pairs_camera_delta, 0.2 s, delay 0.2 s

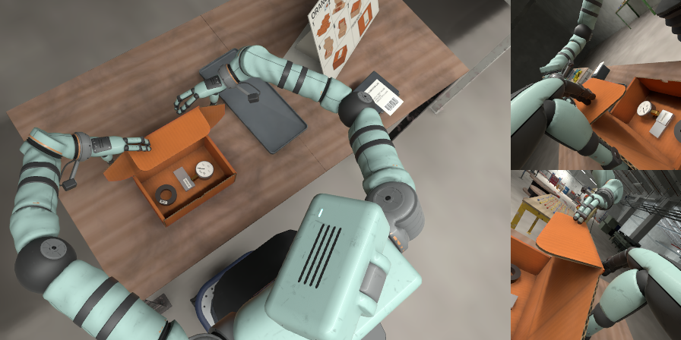R -160 -161 1092, -44 54 72, -83 7 -55, 81, tips 11 -11 103, 17 87 105, 4 90 105. L -310 -38 1004, 20 18 96, -92 37 12, 81, tips 12 12 103, 17 -89 104, 5 -90 105. Base. Camera 1179, 12 -34 -93

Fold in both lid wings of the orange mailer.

R: position x=-2 y=+17 z=-9 rotation rx=+0.7 ry=+6.0 rz=+11.4 thumb thumb_x=+2 thumb_y=+1 thumb_z=+0 index index_x=+0 index_y=+2 index_z=-1 middle middle_x=+0 middle_y=+0 middle_z=+0 | L: position x=+25 y=-2 z=+3 rotation rx=-0.6 ry=-6.4 rz=-13.0 grip=-4 thumb thumb_x=+1 thumb_y=-1 thumb_z=+1 index index_x=+0 index_y=+0 index_z=+0 middle middle_x=-3 middle_y=+5 middle_z=+2 | base forward=+0 left=+0 turn_left=+0.0
